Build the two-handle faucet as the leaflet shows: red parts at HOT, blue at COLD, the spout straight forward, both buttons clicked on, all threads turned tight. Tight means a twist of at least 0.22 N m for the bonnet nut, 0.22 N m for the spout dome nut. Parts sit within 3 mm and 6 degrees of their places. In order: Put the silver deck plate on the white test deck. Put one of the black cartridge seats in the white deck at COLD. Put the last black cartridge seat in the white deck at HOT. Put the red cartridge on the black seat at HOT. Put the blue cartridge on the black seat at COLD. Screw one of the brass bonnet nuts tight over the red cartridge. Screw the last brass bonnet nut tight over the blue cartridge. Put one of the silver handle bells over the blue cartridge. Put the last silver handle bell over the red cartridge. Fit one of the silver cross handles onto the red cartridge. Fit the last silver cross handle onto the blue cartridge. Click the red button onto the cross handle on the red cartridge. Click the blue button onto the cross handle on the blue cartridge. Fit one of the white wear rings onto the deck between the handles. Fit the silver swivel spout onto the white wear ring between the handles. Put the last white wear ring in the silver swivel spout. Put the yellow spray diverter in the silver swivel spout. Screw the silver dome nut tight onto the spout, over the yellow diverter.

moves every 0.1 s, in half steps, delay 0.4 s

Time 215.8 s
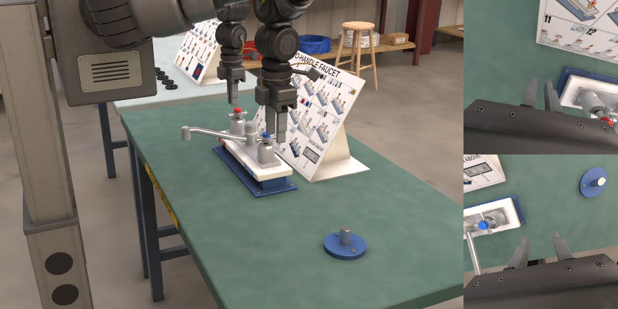C526 R520619515500600500535500406043e543520468 L496639635500600500535500406015e458538670

hold
hold
hold
hold
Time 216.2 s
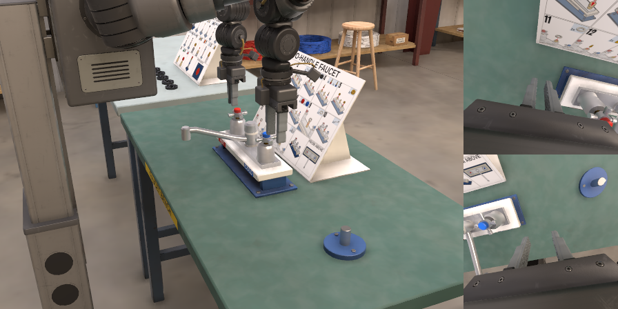C526 R520619516500600500535500406043e543520468 L496639635500600500535500406015e459538670

hold
hold
hold
hold
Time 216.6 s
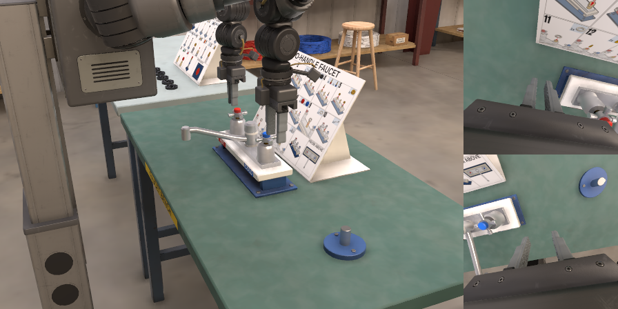C526 R520619516500600500535500406043e543520468 L496639635500600500535500406015e459538670

hold
hold
hold
hold
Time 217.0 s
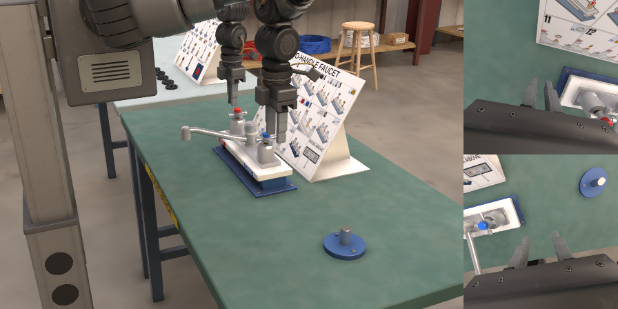C526 R520619516500600500535500406043e543520468 L496639635500600500535500406015e459538670

done
